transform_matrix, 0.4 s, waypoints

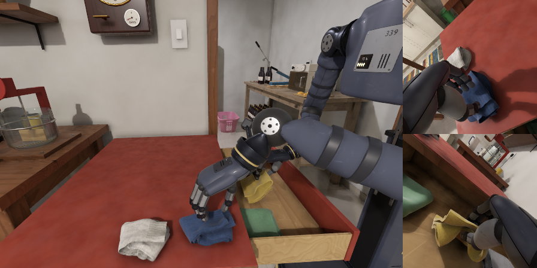R 395 -57 750, 44 1 -90, 90 2 44, 9, tips 15 33 125, 20 57 126, 4 56 125, -12 52 121, -27 52 109. L 595 212 856, 1 0 -100, -100 0 -1, 29, tips 15 -25 124, 21 -69 125, 4 -69 125, -12 -69 122, -27 -71 109. Base. Camera 625 548 1161, -1 -94 -35, -100 2 -3
right matrix: -0.024 0.896 0.444 0.395 1.000 0.023 0.008 -0.057 -0.003 0.444 -0.896 0.750; gripper: 0.009; thumb: 0.015 0.033 0.125; index: 0.020 0.057 0.126; middle: 0.004 0.056 0.125; ring: -0.012 0.052 0.121; little: -0.027 0.052 0.109
left matrix: 0.002 -1.000 0.010 0.595 -1.000 -0.002 -0.001 0.212 0.001 -0.010 -1.000 0.856; gripper: 0.029; thumb: 0.015 -0.025 0.124; index: 0.021 -0.069 0.125; middle: 0.004 -0.069 0.125; ring: -0.012 -0.069 0.122; little: -0.027 -0.071 0.109
base: 0.000 0.000 0.000

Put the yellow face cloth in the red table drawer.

right matrix: -0.025 0.946 0.323 0.384 1.000 0.023 0.007 -0.056 0.000 0.323 -0.946 0.736; gripper: 0.000; thumb: 0.017 0.058 0.116; index: 0.020 0.043 0.121; middle: 0.005 0.050 0.123; ring: -0.013 0.051 0.121
base: 0.001 0.000 0.000
